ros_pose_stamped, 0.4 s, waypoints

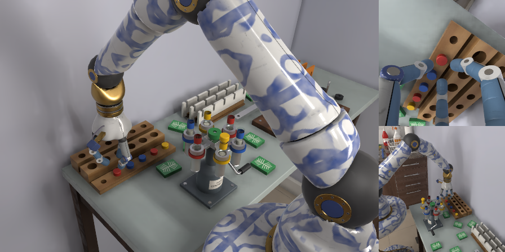R 562 54 69, 1 -1 -100, 100 -1 1, 30, tips 0 -23 147, 20 11 146, -20 12 146. Base. Camera -12 408 653, 55 -60 -58, -71 -70 5
pose: {position: {x: 0.5616, y: 0.0541, z: 0.0694}, orientation: {x: 0.711, y: 0.703, z: 0.000, w: 0.004}}
gripper: {position: 0.0296}
thumb: {thumb_x: 0.0000, thumb_y: -0.0227, thumb_z: 0.1468}
index: {index_x: 0.0199, index_y: 0.0114, index_z: 0.1464}
middle: {middle_x: -0.0195, middle_y: 0.0116, middle_z: 0.1465}
base: {forward: 0.0000, left: 0.0000, turn_left: 0.000}

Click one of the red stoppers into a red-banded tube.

pose: {position: {x: 0.5615, y: 0.0535, z: 0.0332}, orientation: {x: 0.711, y: 0.703, z: 0.000, w: 0.004}}
gripper: {position: 0.0294}
thumb: {thumb_x: 0.0000, thumb_y: -0.0222, thumb_z: 0.1459}
index: {index_x: 0.0195, index_y: 0.0108, index_z: 0.1464}
middle: {middle_x: -0.0189, middle_y: 0.0111, middle_z: 0.1466}
